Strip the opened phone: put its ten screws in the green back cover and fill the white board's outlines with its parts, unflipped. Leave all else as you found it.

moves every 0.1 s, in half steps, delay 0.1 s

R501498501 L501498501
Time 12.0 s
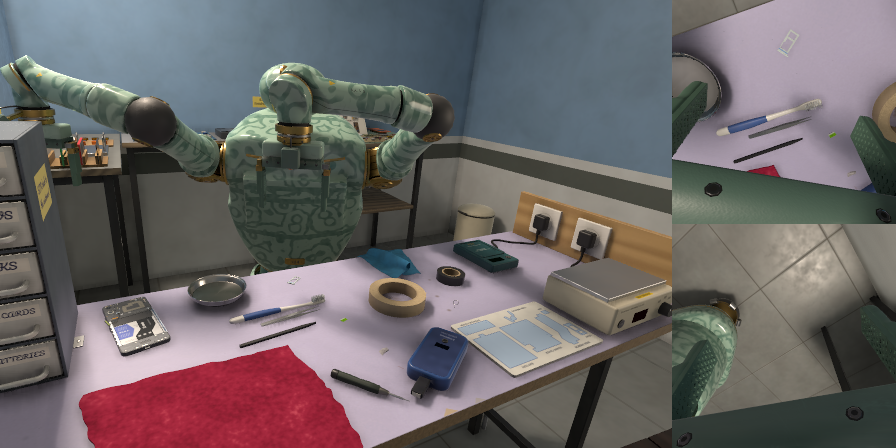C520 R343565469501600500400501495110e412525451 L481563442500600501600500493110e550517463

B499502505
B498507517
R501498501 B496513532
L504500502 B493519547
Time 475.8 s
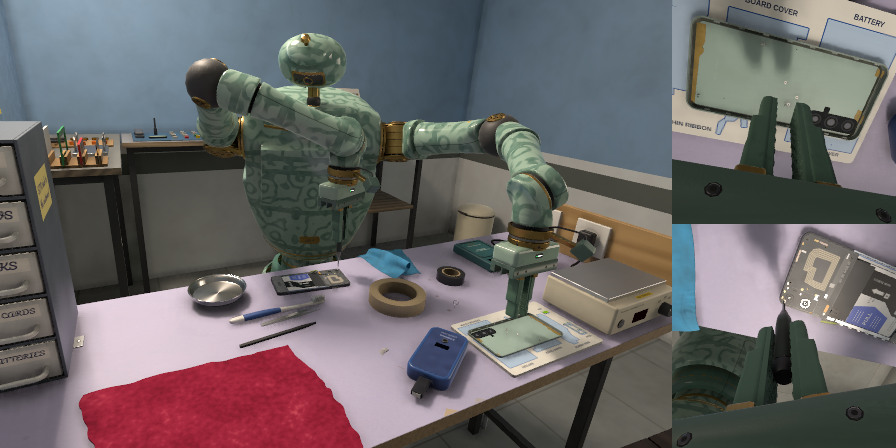C520 R506584458500600500440500420011e438506461 L583595404502600493411498454012e593526478

hold
R500496500
hold
R500494503
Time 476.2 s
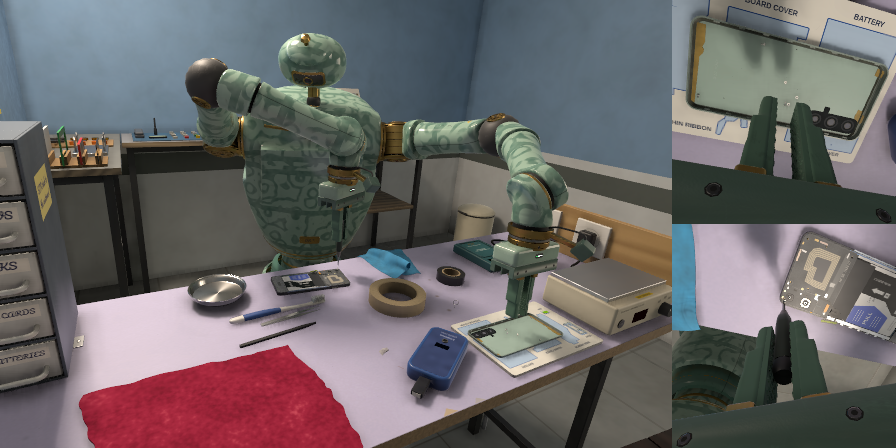C520 R506584458500600500440500420011e438506461 L583595404502600493411498454012e593526478

R500492503
R499492501
R500490500
R501488501
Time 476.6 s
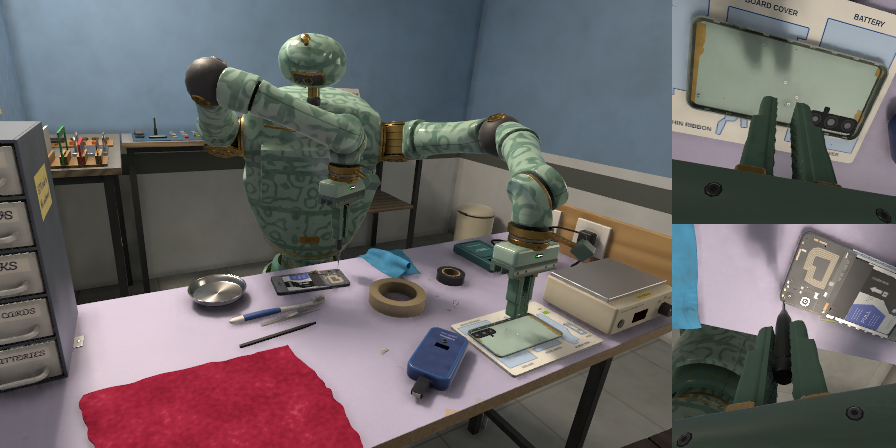C520 R506583458500600500440500420011e438505461 L583595404502600493411498454012e593526478

R500486503
R499486501
R499488501
R500490500
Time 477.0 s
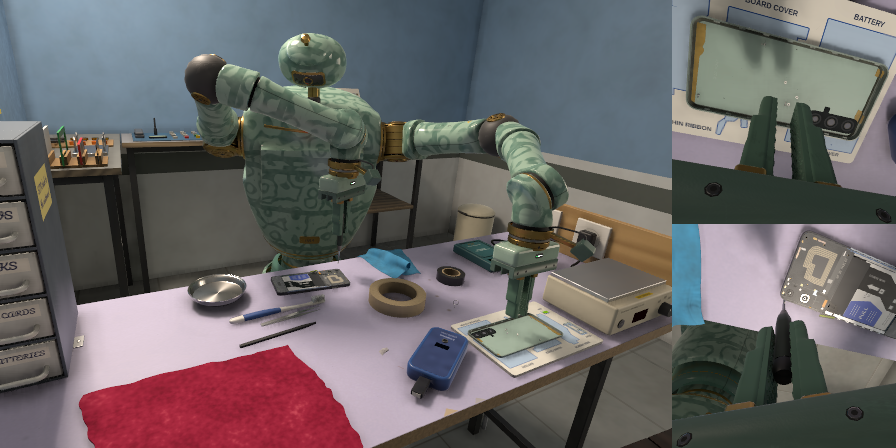C520 R506580458500600500440500420011e438504462 L583595404502600493411498454012e593526478

R500492500
hold
hold
hold
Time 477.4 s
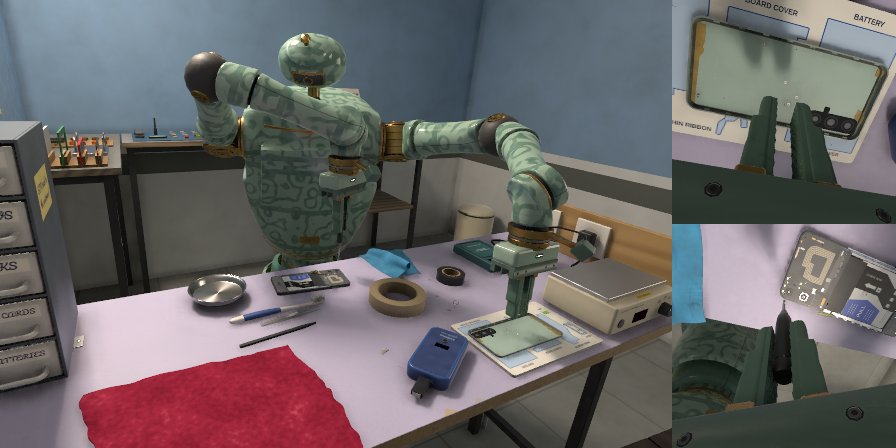C520 R506579458500600500440500420011e437503462 L583595404502600493411498454012e593526478

R497512500
R496522498
R496516498
R499504501
hold
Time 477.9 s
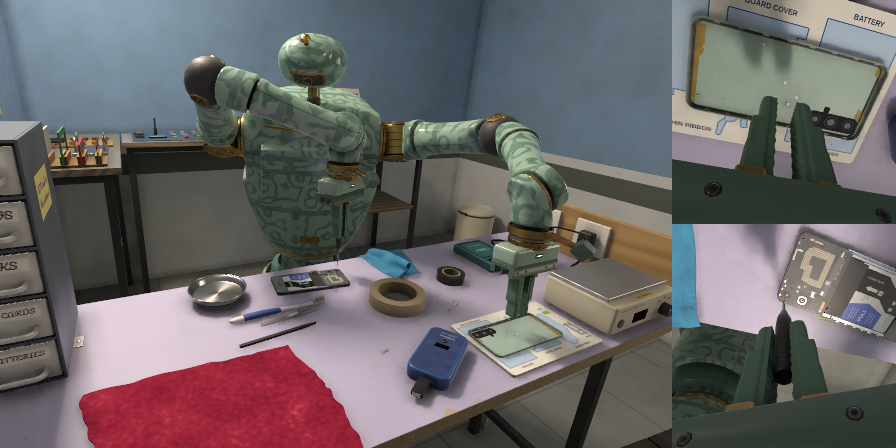C520 R506582457500600500440500420011e437505461 L583595404502600493411498454012e593526478

hold
R501504501
R501508501
R501508501
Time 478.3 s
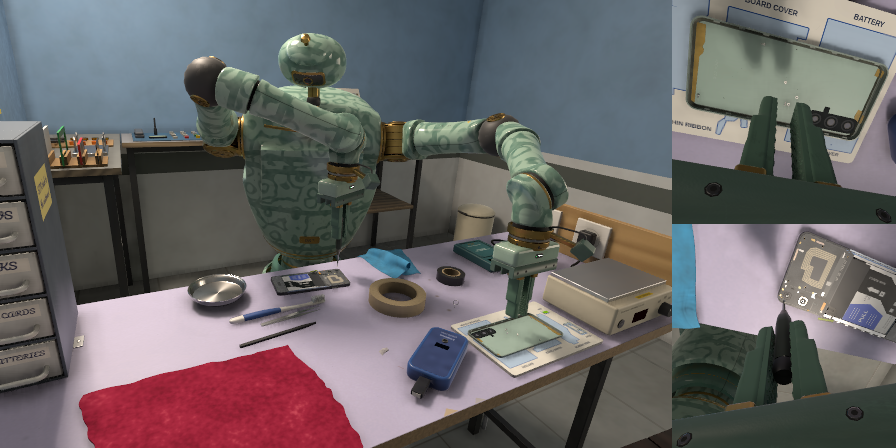C520 R506583457500600500440500420011e438505461 L583595404502600493411498454012e593526478

R501506501
hold
R500500503
R501498504
